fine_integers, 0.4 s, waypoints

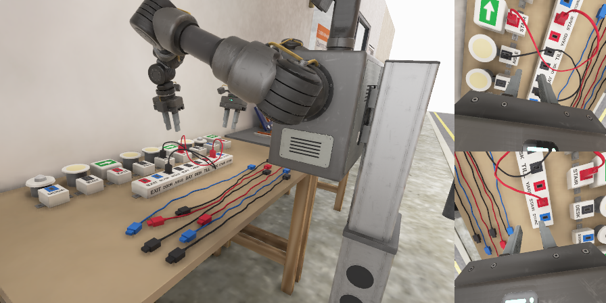R 496 -190 181, 0 24 -97, 100 0 0, 34. L 607 36 183, -1 -25 -97, -100 -6 3, 34. Base. Camera -130 756 400, 53 -80 -28, -82 -57 7
49600,-18961,18098,-20959,-20922,-2462,3434,60654,3620,18305,21405,-20125,2405,3434,0,0,0

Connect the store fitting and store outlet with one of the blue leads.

45436,-20036,17662,-22881,-22964,1804,3434,51645,17582,17719,24152,-20779,-2263,3434,1,0,-2
